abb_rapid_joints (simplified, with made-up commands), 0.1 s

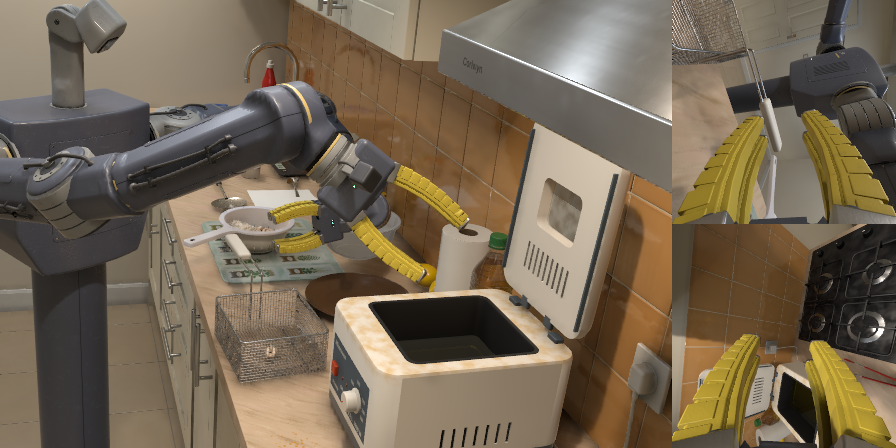R joints 102 7 -56 34 -126 75 41, 927 -62 493, 69 47 -55, -27 -54 -80, 61. L joints 78 95 -105 117 -51 104 -62, 234 365 179, -40 -91 -14, -15 -8 99, 47. Camera 1429 -858 873, -60 72 -36, 74 66 8
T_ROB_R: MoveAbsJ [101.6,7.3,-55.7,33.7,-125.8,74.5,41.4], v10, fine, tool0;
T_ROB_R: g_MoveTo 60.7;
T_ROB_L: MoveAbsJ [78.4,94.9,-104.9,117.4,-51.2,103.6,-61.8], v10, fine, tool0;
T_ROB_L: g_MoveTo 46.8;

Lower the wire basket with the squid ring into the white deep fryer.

T_ROB_R: g_MoveTo 60.1;
T_ROB_L: MoveAbsJ [73.8,92.3,-108.4,116.3,-54.5,108.6,-67.6], v300, fine, tool0;
T_ROB_L: g_MoveTo 46.1;
